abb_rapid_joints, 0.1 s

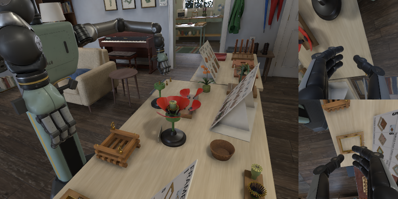R joints 138 48 -134 97 -81 28 136, 526 -370 322, 0 0 -100, 99 -12 0, 20, tips 0 -20 145, 23 18 147, 0 18 146, -23 18 147. L joints 120 82 -127 86 -74 9 67, 472 583 157, 15 -9 -98, -88 45 -17, 26, tips 0 23 145, 23 -21 147, 0 -21 146, -23 -21 147. Torso joints 744. Base. Camera 919 -588 607, -39 79 -48, 91 41 -7
T_ROB_R: MoveAbsJ [137.7,48.2,-134.2,97.3,-81.0,28.4,136.0], vmax, fine, tool0;
T_ROB_R: g_MoveTo 19.6;
T_ROB_R: Set_thumb [0.0,-19.7,145.0];
T_ROB_R: Set_index [23.0,18.2,146.7];
T_ROB_R: Set_middle [0.0,17.7,146.3];
T_ROB_R: Set_ring [-23.0,17.9,146.6];
T_ROB_L: MoveAbsJ [120.0,82.4,-127.3,86.2,-73.5,8.6,66.7], vmax, fine, tool0;
T_ROB_L: g_MoveTo 26.0;
T_ROB_L: Set_thumb [0.0,22.5,144.7];
T_ROB_L: Set_index [23.0,-20.7,146.8];
T_ROB_L: Set_middle [0.0,-21.2,146.5];
T_ROB_L: Set_ring [-23.0,-20.8,146.6];
Set_torso [743.9];
Set_base [0.0,0.0,0.0];

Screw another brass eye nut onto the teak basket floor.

T_ROB_R: g_MoveTo 20.2;
T_ROB_R: Set_thumb [0.0,-19.0,145.1];
T_ROB_R: Set_index [23.0,18.3,146.7];
T_ROB_R: Set_middle [0.0,17.6,146.3];
T_ROB_R: Set_ring [-23.0,17.7,146.3];
T_ROB_L: MoveAbsJ [115.8,84.6,-125.6,82.2,-69.3,4.2,87.2], vmax, fine, tool0;
T_ROB_L: g_MoveTo 26.2;
T_ROB_L: Set_thumb [0.0,22.6,144.7];
T_ROB_L: Set_index [23.0,-20.5,146.7];
T_ROB_L: Set_middle [0.0,-20.4,146.4];
Set_base [0.1,-0.2,0.0];
